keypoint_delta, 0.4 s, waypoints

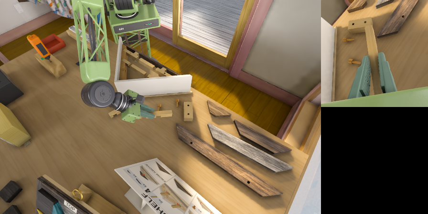R -57 611 378, 70 71 10, 11 3 -99, 17. Base. Camera 703, -4 83 56, 100 5 0

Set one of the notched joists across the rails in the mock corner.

R505471561500508430474512450 B500500500
